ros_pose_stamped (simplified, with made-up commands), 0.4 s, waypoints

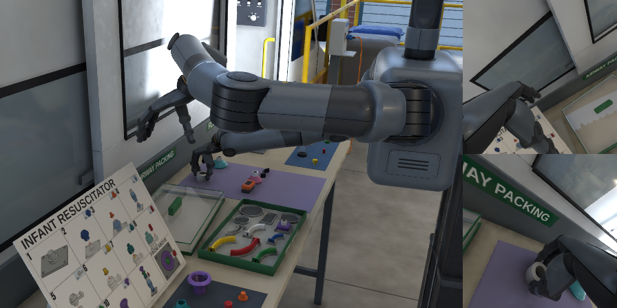R 652 -481 878, 5 -3 -100, 87 -50 6, 34, tips 17 21 123, 26 71 125, 6 72 124, -13 40 64. L 606 -8 1181, 0 0 -100, -100 0 0, 96, tips 17 13 122, 29 -106 123, 6 -107 125, -18 -107 121. Camera 185 1162 1624, 20 -91 -37, -97 -23 3
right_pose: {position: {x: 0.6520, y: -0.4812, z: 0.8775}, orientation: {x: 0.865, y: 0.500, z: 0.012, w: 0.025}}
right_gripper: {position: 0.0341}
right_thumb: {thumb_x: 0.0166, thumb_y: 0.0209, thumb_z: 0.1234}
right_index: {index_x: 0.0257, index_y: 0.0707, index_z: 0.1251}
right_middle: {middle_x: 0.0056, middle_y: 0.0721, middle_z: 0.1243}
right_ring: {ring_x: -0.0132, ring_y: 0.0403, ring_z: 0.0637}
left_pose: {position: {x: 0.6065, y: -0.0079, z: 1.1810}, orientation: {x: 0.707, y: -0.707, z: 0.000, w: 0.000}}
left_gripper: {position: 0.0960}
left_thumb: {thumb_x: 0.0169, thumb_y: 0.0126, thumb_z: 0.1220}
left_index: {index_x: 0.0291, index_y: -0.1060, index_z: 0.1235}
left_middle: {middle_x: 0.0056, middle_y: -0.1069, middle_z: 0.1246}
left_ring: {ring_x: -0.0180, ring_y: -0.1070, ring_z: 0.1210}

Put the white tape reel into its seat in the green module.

right_pose: {position: {x: 0.6509, y: -0.4762, z: 0.9025}, orientation: {x: 0.867, y: 0.498, z: 0.012, w: 0.025}}
right_gripper: {position: 0.0192}
right_thumb: {thumb_x: 0.0178, thumb_y: 0.0326, thumb_z: 0.1210}
right_index: {index_x: 0.0247, index_y: 0.0625, index_z: 0.1230}
right_middle: {middle_x: 0.0056, middle_y: 0.0667, middle_z: 0.1235}
right_ring: {ring_x: -0.0132, ring_y: 0.0403, ring_z: 0.0598}
left_pose: {position: {x: 0.6063, y: -0.0076, z: 1.1812}, orientation: {x: 0.706, y: -0.709, z: 0.000, w: 0.000}}
